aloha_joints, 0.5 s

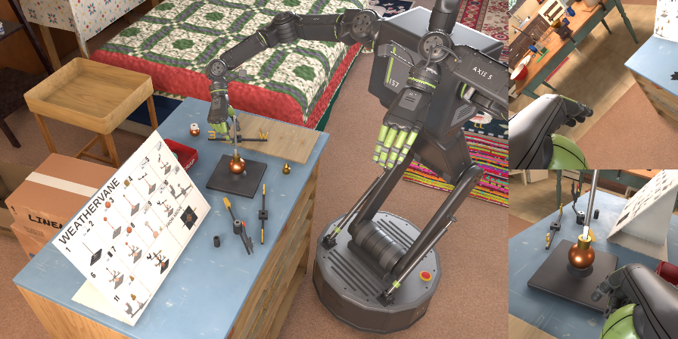R joints 38 71 -51 75 124 -62 -44, 438 -392 73, -24 36 -90, 81 58 1, 36, tips 15 12 124, 15 81 126, 6 44 74, -10 40 66, -22 39 59. L joints 125 49 -88 128 89 -102 94, 383 178 390, 0 0 -100, -95 -31 0, 96, tips 15 12 123, 21 -106 124, 4 -106 125, -13 -107 122, -28 -104 102. Torso joints 428. Base. Camera 1077 639 1059, -42 -59 -69, -81 58 -1
[2.184, 0.854, -1.533, 2.240, 1.549, -1.784, 1.640, 1.00, 0.015, 0.012, 0.123, 0.021, -0.106, 0.124, 0.004, -0.106, 0.125, -0.013, -0.107, 0.122, -0.028, -0.104, 0.102, 0.668, 1.235, -0.896, 1.309, 2.164, -1.077, -0.776, 0.37, 0.015, 0.012, 0.124, 0.015, 0.081, 0.126, 0.006, 0.044, 0.074, -0.010, 0.040, 0.066, -0.022, 0.039, 0.059, 0.428, 0.000, 0.000, 0.000]

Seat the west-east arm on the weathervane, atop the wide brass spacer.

[2.184, 0.855, -1.533, 2.241, 1.550, -1.784, 1.640, 1.00, 0.015, 0.012, 0.123, 0.021, -0.106, 0.124, 0.004, -0.106, 0.125, -0.013, -0.107, 0.122, -0.028, -0.104, 0.102, 0.713, 1.146, -0.889, 1.064, 2.137, -1.371, -1.117, 0.37, 0.016, 0.012, 0.124, 0.016, 0.081, 0.126, 0.006, 0.044, 0.074, -0.010, 0.041, 0.066, -0.021, 0.039, 0.059, 0.428, 0.000, 0.000, 0.000]
